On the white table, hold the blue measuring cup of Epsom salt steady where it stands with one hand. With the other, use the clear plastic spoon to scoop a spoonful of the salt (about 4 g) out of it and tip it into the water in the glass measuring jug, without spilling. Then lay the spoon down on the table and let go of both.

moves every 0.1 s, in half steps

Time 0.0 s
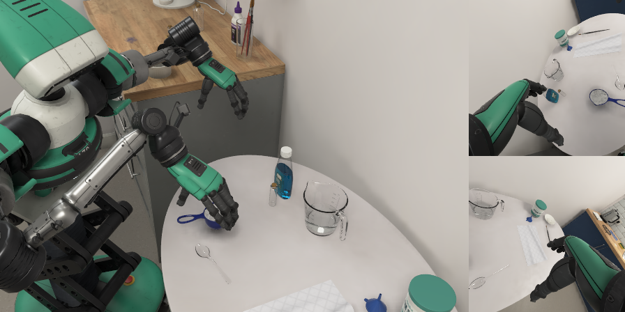C538 R490666418501600500593499463096t515488623i521606624m504606625r487607622l472604602e409652374 L493664509499600501407499538096t515512623i521394624m504394625r488393622l472396602e461657593

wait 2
Li501500500r500511501l500502501
Li502500500m501500500r500542494l502524507
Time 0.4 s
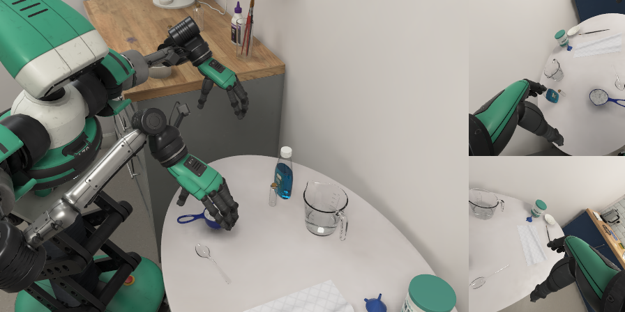C538 R490666418501600500593499463096t515488623i521606624m504606625r487607622l472604602e409652374 L493664509499600501407499538096t515512623i521394624m504394625r488396622l472396603e461657593

Li502500500m502500500r502563467l506554496
Lr503551448l507561468
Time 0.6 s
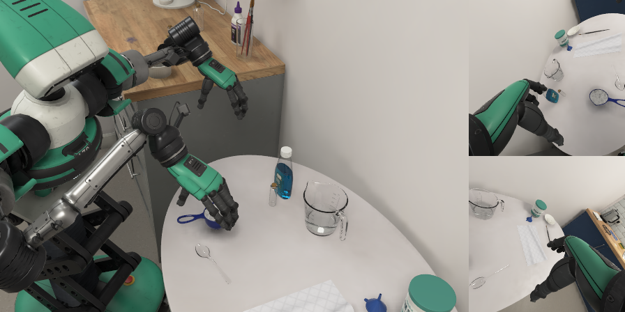C538 R490666418501600500593499463096t515488623i521606624m504606625r487607622l472604602e409652374 L493664509499600501407499538096t515512623i523395624m505394625r488437613l474423609e461657593

Ll504537454
Ll502511463
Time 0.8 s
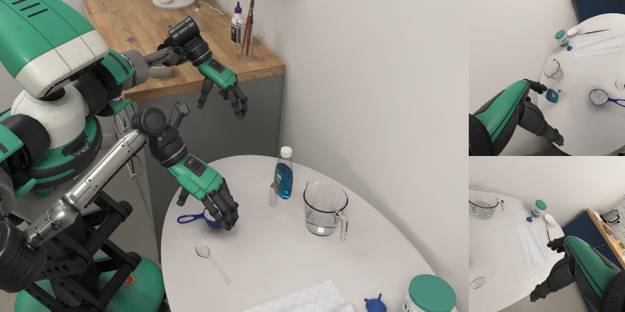C538 R490666418501600500593499463096t515488623i521606624m504606625r487607622l472604602e409652374 L493664509499600501407499538096t515512623i523394624m506394625r490460575l478462576e461657593

Ll500500484
Lr500499495l501500495
